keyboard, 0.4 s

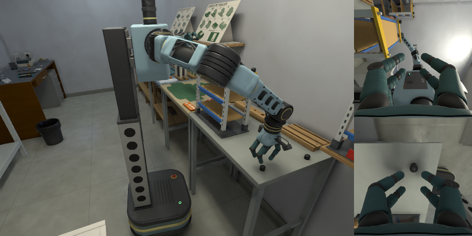R 336 509 601, -3 100 8, -93 0 -36, 32, tips 18 -25 131, 19 24 131, -19 24 131, -19 -25 131. L 103 129 1252, 35 1 -94, -2 -100 -2, 31, tips 19 23 131, 19 -23 131, -19 -23 131, -19 23 130. Base. Camera 1350, -2 47 88, 100 3 0

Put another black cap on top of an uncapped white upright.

R> a3 f14 w2 L> x1
